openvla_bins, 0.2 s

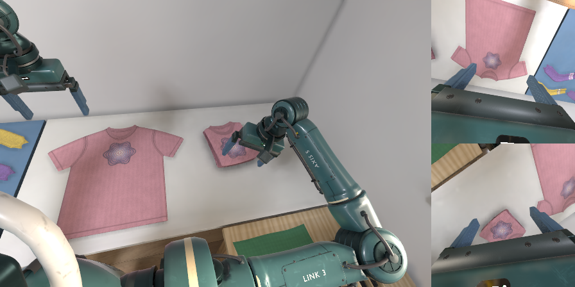R 84 40 594, -38 53 76, -92 -30 -25, 110. L -380 -77 472, -10 61 78, -97 11 -21, 110. Base. Camera 1444, 10 -61 -78

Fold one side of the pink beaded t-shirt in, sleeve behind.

116 128 143 126 120 133 255 128 128 128 128 128 128 255 128 128 128
